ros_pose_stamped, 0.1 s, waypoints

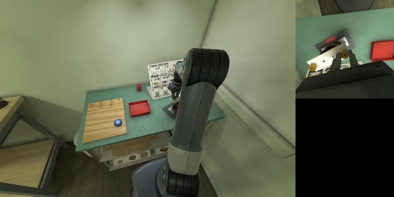R 492 -202 997, 0 0 -100, -16 99 0, 26. Base. Head -16 46. Camera 19 131 1543, 67 -19 -72, -28 -96 0
pose: {position: {x: 0.4915, y: -0.2022, z: 0.9967}, orientation: {x: 0.078, y: -0.997, z: 0.000, w: 0.000}}
gripper: {position: 0.0258}
base: {forward: 0.0000, left: 0.0000, turn_left: 0.000}
head: {pan: -0.279, tilt: 0.802}

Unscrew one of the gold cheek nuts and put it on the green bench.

pose: {position: {x: 0.4913, y: -0.2022, z: 0.9981}, orientation: {x: 0.085, y: -0.996, z: -0.002, w: 0.003}}
gripper: {position: 0.0157}
head: {pan: -0.282, tilt: 0.801}
